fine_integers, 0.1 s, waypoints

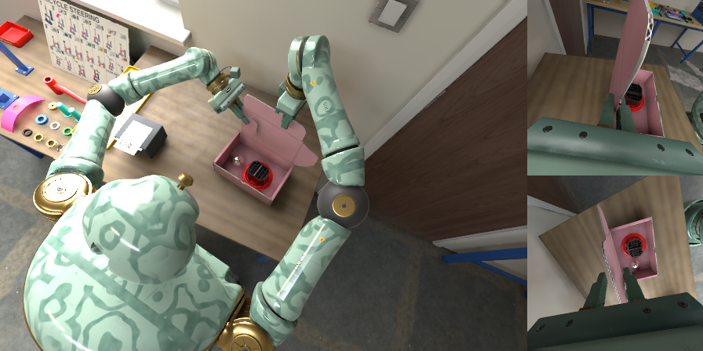R 592 -51 1070, -1 0 -100, -100 4 1, 30. L 592 80 957, -2 -82 -58, -100 3 1, 6. Base. Camera 191 -155 1641, 36 12 -93, 53 -84 10
59170,-5100,106981,21767,-22548,-70,3002,59236,8038,95715,16235,-16596,8340,601,0,0,0

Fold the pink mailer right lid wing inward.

59885,-9281,109020,22403,-23213,-1655,1983,59310,8122,95699,16122,-16597,8384,0,7,-2,-4
